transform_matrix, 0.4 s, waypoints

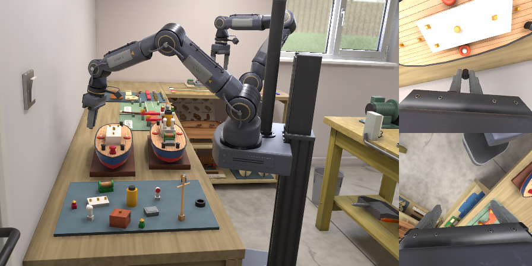R 228 -421 325, 0 1 -100, 43 90 1, 110. L 645 191 142, 18 0 -98, 0 100 1, 15. Base. Camera 4 1571 563, 15 -95 -28, -98 -17 6
right matrix: -0.904 0.428 0.002 0.228 0.428 0.904 0.006 -0.421 0.001 0.006 -1.000 0.325; gripper: 0.110
left matrix: -0.984 0.001 0.176 0.645 0.002 1.000 0.005 0.191 -0.176 0.005 -0.984 0.142; gripper: 0.015
base: 0.000 0.000 0.000

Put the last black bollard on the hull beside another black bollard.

right matrix: -0.904 0.428 0.002 0.228 0.428 0.904 0.006 -0.421 0.000 0.006 -1.000 0.324
left matrix: -0.974 0.149 0.173 0.649 0.147 0.989 -0.024 0.045 -0.174 0.003 -0.985 0.142; gripper: 0.000
